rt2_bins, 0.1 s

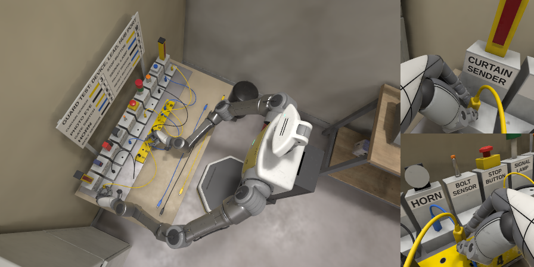R 686 92 73, 57 52 -64, 75 -64 14, 1, tips 17 39 134, 17 63 136, 7 48 68, -11 46 61. L 779 444 64, 46 -53 -71, -76 -65 -2, 2, tips 16 -37 134, 17 -61 135, 7 -49 68, -11 -47 60. Base. Camera 341 439 1580, 4 -34 -94, -91 -40 10

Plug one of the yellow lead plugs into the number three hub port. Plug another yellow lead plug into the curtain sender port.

0 128 123 128 128 128 128 255 128 128 128 128 128 128 128 128 128 128 128 128 128 128 128 128 128 128 255 128 128 128 128 128 128 128 128 128 128 128 128 128 128 128
